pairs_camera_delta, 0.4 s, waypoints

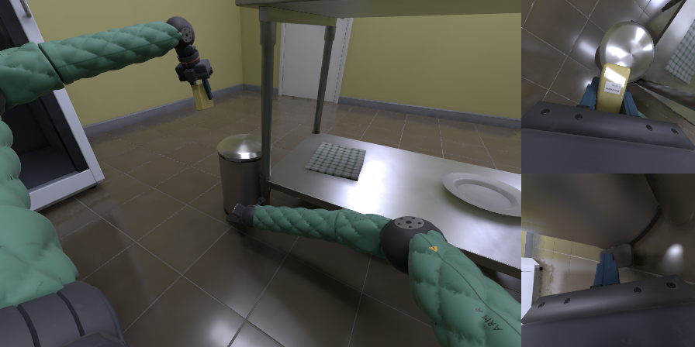R -91 185 1023, -31 12 94, 82 55 19, 0. L -209 -289 832, 18 66 73, 97 0 -24, 32. Camera 796, 0 -85 -53

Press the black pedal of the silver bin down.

R: position x=-2 y=+25 z=+25 rotation rx=+0.3 ry=+0.1 rz=+0.1 | L: position x=+0 y=-1 z=-1 grip=-31
